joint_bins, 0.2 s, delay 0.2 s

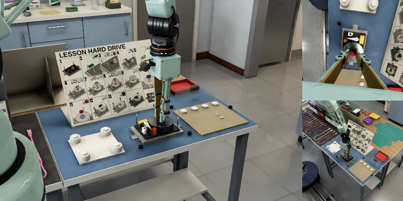R joints -12 56 107 0 18 37, 762 158 69, 0 0 -100, 42 91 0, 30. Torso joints 288. Base. Camera -110 -517 665, 69 57 -44, 64 -77 0

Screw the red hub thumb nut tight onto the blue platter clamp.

128 128 128 129 128 63 43 128 128 128 128
